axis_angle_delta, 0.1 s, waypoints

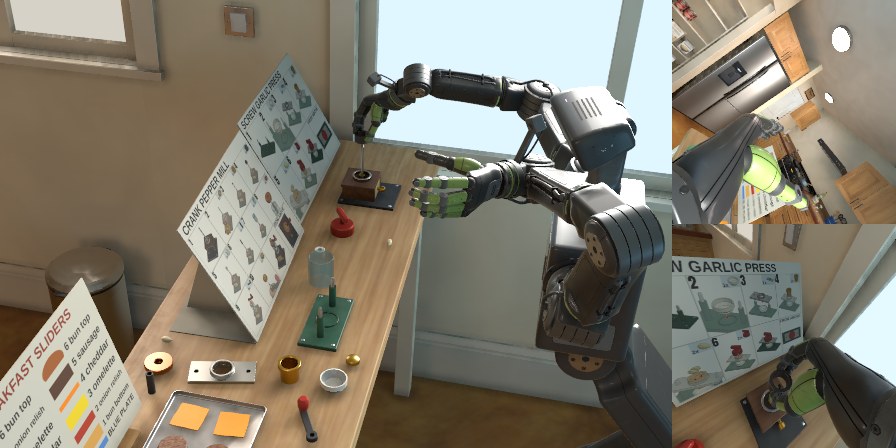R 573 -486 180, 30 23 -92, 60 -80 0, 31, tips 16 23 124, 24 69 125, 6 70 125, -10 43 56, -22 42 51. L 321 251 536, 98 12 17, 13 -99 -9, 96, tips 15 12 123, 21 -106 124, 4 -106 125, -13 -107 122, -28 -104 102. Base. Camera 147 1515 1291, 20 -80 -56, -97 -24 1

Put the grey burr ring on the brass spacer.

right position: -0.1 -0.1 -4.9; rotation: 0.11 0.98 -0.16 0.1; gripper: 1.7; thumb: 0.2 1.5 -0.3; index: -0.1 -0.7 -0.1; middle: 0.0 -0.6 -0.2; ring: 0.0 0.0 0.0; little: 0.1 -0.1 0.0
left position: 0.0 0.1 0.0; rotation: -0.85 -0.52 -0.04 0.1
base: -0.1 0.0 0.0
